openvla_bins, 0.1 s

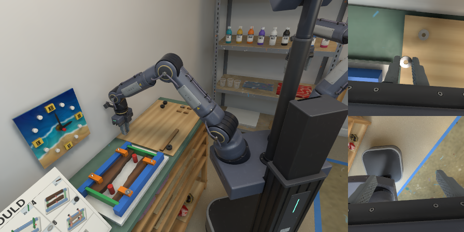R 660 -250 1097, 7 83 56, 98 -17 12, 110. L -261 79 1093, 2 81 59, 46 -53 71, 21. Base. Camera 1591, -7 -83 -56

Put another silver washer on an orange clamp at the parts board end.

128 128 128 128 128 128 255 127 133 111 128 128 128 1 128 128 128
